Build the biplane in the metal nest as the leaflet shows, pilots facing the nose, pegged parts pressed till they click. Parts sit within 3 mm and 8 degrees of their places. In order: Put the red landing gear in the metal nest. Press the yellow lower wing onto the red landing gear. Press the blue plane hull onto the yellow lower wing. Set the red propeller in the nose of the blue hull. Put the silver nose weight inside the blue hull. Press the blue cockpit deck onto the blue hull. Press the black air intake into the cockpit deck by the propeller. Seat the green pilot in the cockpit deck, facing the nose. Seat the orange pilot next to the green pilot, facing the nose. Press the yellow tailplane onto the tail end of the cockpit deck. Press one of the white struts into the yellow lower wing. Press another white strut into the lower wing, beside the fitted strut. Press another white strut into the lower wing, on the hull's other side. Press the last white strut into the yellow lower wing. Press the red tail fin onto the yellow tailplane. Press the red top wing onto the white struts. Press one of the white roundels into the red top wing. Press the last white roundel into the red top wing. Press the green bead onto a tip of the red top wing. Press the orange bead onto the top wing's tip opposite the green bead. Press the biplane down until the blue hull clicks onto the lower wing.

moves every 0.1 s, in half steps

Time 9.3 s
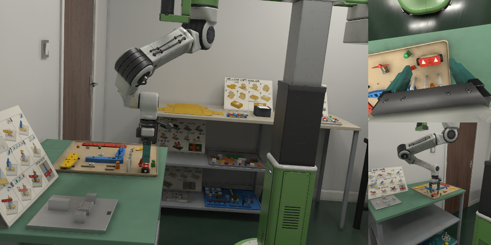C511 R471618637500600500507500400094e463521564

R500524500
R500538500
R501544502
R500538500
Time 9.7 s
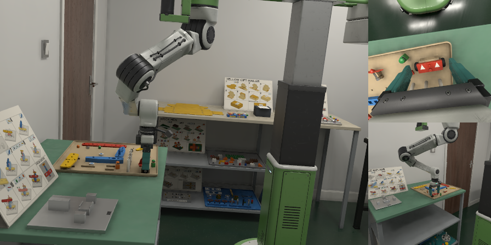C511 R471626637500600500507500400094e464525565

R500524500500500500460
R500510500500500500460
R500502500500500500460
R500500500500500500460
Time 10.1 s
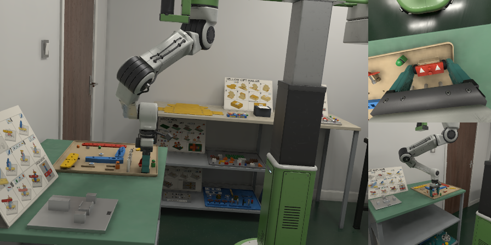C511 R471628637500600500507500400080e465527566

R500500500500500500460
R502500499500500500490
R502500499500500500490
R500500500500500500490e529516489
Re559532479
